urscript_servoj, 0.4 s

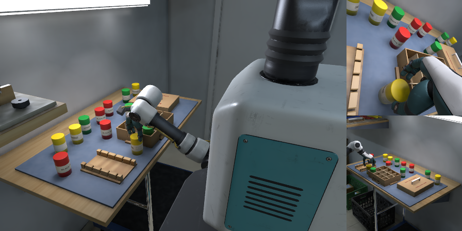R joints 12 18 112 -1 -93 32, 465 -360 98, -1 0 -100, 85 -52 -1, 57, tips 15 11 124, 24 83 126, 6 83 126, -10 40 66, -21 39 60. Torso joints 446. Base. Camera 18 315 603, 34 -82 -46, -92 -39 1
servoj([0.2109, 0.3186, 1.9619, -0.0189, -1.6227, 0.5598])
rq_move(105)
set_thumb([0.015, 0.011, 0.124])
set_index([0.024, 0.083, 0.126])
set_middle([0.006, 0.083, 0.126])
set_ring([-0.010, 0.040, 0.066])
set_little([-0.021, 0.039, 0.060])
set_torso([0.446])
set_base([0.000, 0.000, 0.0000])

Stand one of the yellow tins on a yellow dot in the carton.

servoj([0.1892, 0.3129, 1.9413, -0.0267, -1.5818, 0.5654])
rq_move(137)
set_thumb([0.015, 0.017, 0.124])
set_index([0.024, 0.075, 0.126])
set_middle([0.006, 0.075, 0.126])
set_base([0.000, 0.000, -0.0001])
